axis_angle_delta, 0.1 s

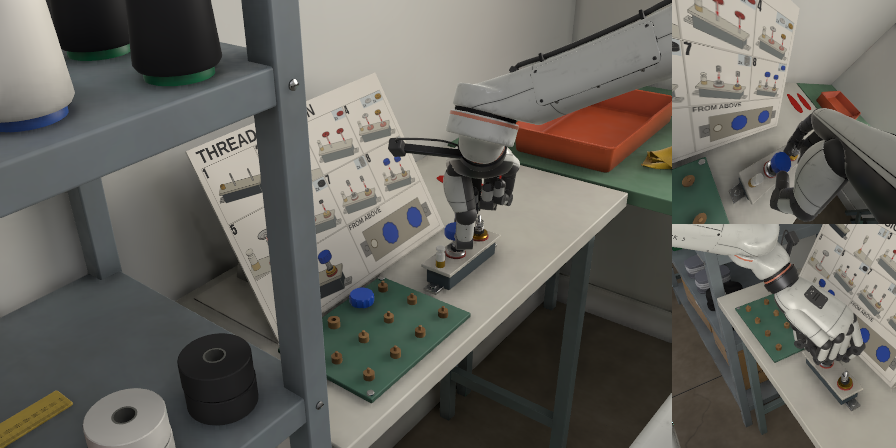R 533 -20 69, 2 -1 -100, 56 -83 2, 16, tips 22 40 154, 25 91 156, 9 64 89, -15 61 79, -31 59 72. Base. Camera -41 831 656, 62 -62 -48, -72 -69 -5

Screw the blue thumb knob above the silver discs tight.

position: 0.2 0.1 0.2; rotation: 0.10 0.63 -0.77 0.5; gripper: 1.6; thumb: 0.0 -0.1 0.0; index: 0.0 0.1 0.0; middle: 0.0 -0.1 0.0; ring: 0.0 0.1 0.0; little: 0.1 0.0 0.0
base: 0.0 0.0 0.0
